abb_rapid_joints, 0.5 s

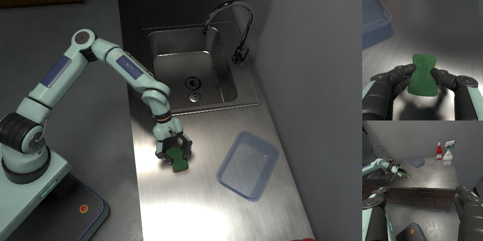R joints -30 -10 -13 112 14 55 28, 481 -65 1277, 39 75 -54, 77 -58 -25, 152, tips 0 -92 177, 15 90 178, -15 90 178. L joints -79 -60 -80 110 -84 65 55, 538 516 941, 56 -27 -79, -43 -90 0, 35, tips 0 29 175, 15 -26 177, -15 -32 178. Torso joints 452. Camera 704 197 1973, -21 40 -89, 82 57 6
T_ROB_R: MoveAbsJ [-30.3,-9.9,-13.4,112.2,13.6,55.2,28.0], vmax, fine, tool0;
T_ROB_R: g_MoveTo 152.3;
T_ROB_R: Set_thumb [0.0,-91.8,176.7];
T_ROB_R: Set_index [15.2,90.1,178.2];
T_ROB_R: Set_middle [-15.2,90.1,178.2];
T_ROB_L: MoveAbsJ [-78.5,-59.6,-79.7,110.2,-84.5,64.8,54.9], vmax, fine, tool0;
T_ROB_L: g_MoveTo 35.5;
T_ROB_L: Set_thumb [0.0,29.1,175.4];
T_ROB_L: Set_index [15.2,-26.2,177.0];
T_ROB_L: Set_middle [-15.2,-31.6,177.5];
Set_torso [452.2];

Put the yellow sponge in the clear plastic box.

T_ROB_L: MoveAbsJ [-78.8,-58.1,-78.3,108.7,-82.8,66.3,54.0], vmax, fine, tool0;
T_ROB_L: g_MoveTo 24.0;
T_ROB_L: Set_thumb [0.0,26.9,175.5];
T_ROB_L: Set_index [15.2,-25.3,178.0];
T_ROB_L: Set_middle [-15.2,-29.2,177.5];
